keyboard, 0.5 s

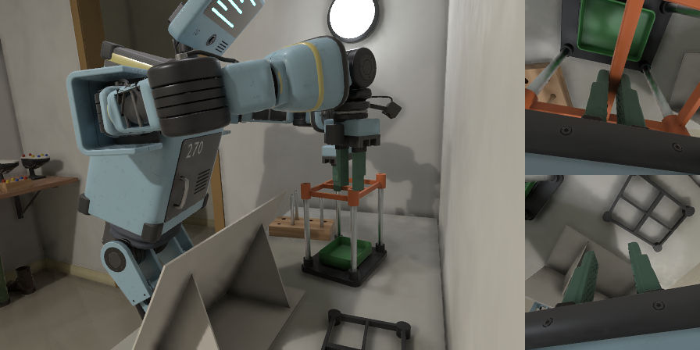R 163 145 616, 0 100 1, 37 1 -93, 36. L 206 223 905, -1 100 -1, -63 -1 -78, 11. Base. Camera 1176, -1 19 98, 100 6 0

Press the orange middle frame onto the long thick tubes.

L> f13 x11
